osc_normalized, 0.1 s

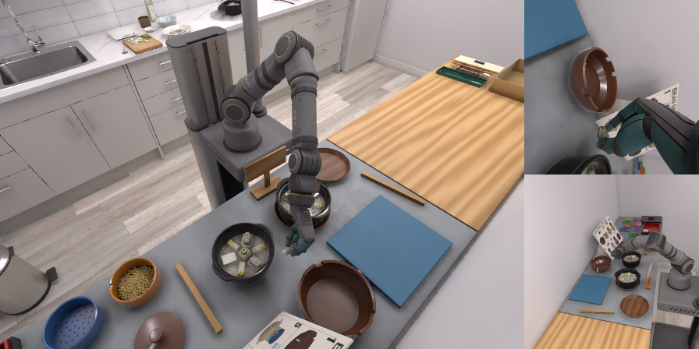R 520 -171 112, -13 -48 -87, 96 -27 1, 6, tips 13 26 105, 13 53 106, 5 37 59. Base. Camera 748 -408 727, -56 40 -72, 62 79 -5

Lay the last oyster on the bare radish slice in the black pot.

[-0.095, -0.110, 0.014, 0.001, 0.007, -0.008, 1.00, 0.000, 0.000, 0.000, 0.000, 0.000, 0.000, 0.000, 0.000, 0.000, 0.000, 0.000, 0.000]
